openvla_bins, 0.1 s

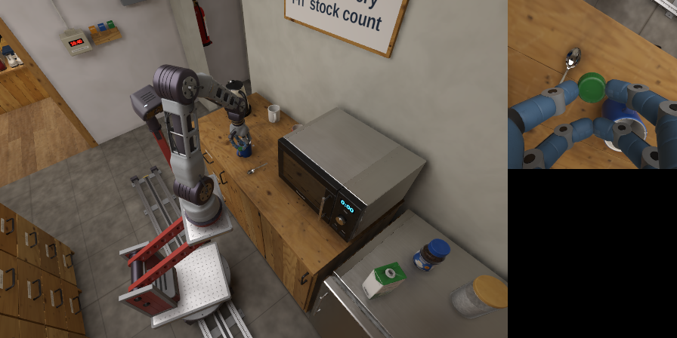R -63 -124 1314, 9 65 75, -90 -27 34, 21, tips 18 -19 146, 18 19 146, -18 6 142, -18 -6 142. Base. Camera 1978, -9 -65 -75

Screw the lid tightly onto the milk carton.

135 139 114 129 129 129 13 128 128 128 128 128 128 128 128 128 128 128 128 128 128 128
